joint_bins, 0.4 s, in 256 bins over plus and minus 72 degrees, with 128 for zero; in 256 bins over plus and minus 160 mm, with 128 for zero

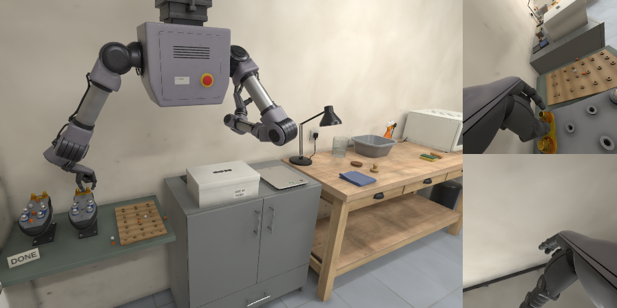R joints -47 18 140 42 64 -153, 237 -423 664, 2 -73 68, 82 40 41, 96, tips 15 -12 123, 26 105 124, 5 106 125, -16 106 122, -40 102 103. L joints 0 30 79 67 -73 -83, 377 389 189, -1 1 -100, -36 93 2, 12, tips 15 -27 125, 22 -66 126, 5 -43 70, -11 -40 62, -27 -38 56. Torso joints 755. Base. Camera -971 302 813, 83 -43 -34, -45 -89 3

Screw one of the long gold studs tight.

128 128 128 128 128 128 255 128 128 128 128 128 128 128 128 128 128 128 128 128 128 128 105 120 150 81 174 223 31 128 128 128 128 128 128 128 128 129 128 128 129 128 128 129 128 128 128 128
